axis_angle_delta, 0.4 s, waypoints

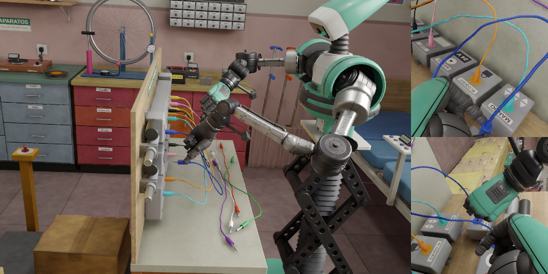R 490 102 1137, 65 -4 -76, 7 100 0, 16, tips 15 25 124, 15 69 125, 6 43 74, -10 40 66, -22 39 59. L 544 279 1050, 66 39 -65, -1 86 51, 3, tips 15 -33 125, 16 -57 126, 7 -45 65, -10 -43 57, -22 -42 52. Base. Camera 562 1454 1590, -6 -93 -36, -100 4 6

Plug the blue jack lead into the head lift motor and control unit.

right position: -0.3 -0.4 -0.1; rotation: -0.66 0.73 -0.14 0.5; gripper: 1.6; thumb: 0.0 0.0 0.0; index: 0.0 0.0 0.0; middle: 0.0 0.0 0.1; ring: 0.0 0.0 0.0; little: 0.0 0.0 0.0
left position: 0.1 -0.2 0.0; rotation: -0.91 -0.36 -0.23 0.2; gripper: 0.0; thumb: 0.1 -1.0 -0.3; index: 0.1 1.1 -0.3; middle: 0.0 0.0 -0.1; ring: -0.1 0.0 -0.1; little: 0.0 0.0 0.0
base: 0.0 0.0 0.0
